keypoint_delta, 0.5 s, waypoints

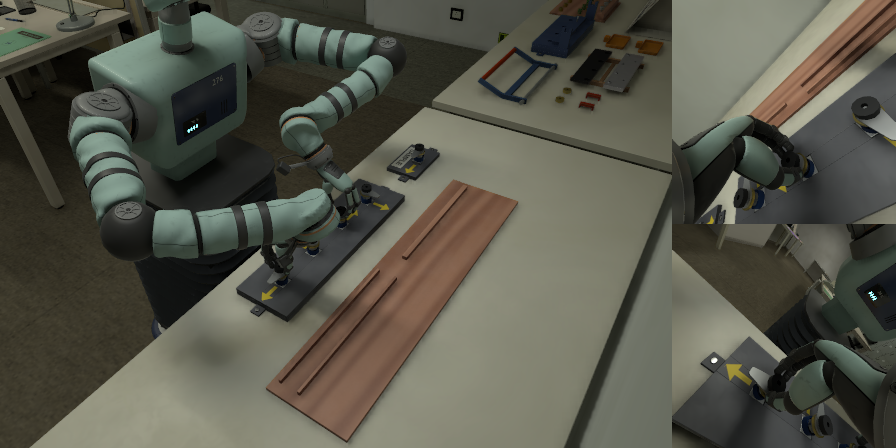R -145 740 748, 0 100 1, -74 -1 67, 22, tips 13 22 104, 20 57 105, 6 57 105. L -24 741 921, -1 100 -1, -90 0 44, 22, tips 13 -22 105, 20 -57 105, 5 -56 105. Base. Camera 795, -3 65 76, 100 5 0

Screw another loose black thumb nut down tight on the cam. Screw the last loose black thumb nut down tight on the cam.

R499501502469500503527500493t501511497i499494498m499494499 L499501501530500505473500499t501492498i500504499m500505498 B500500500
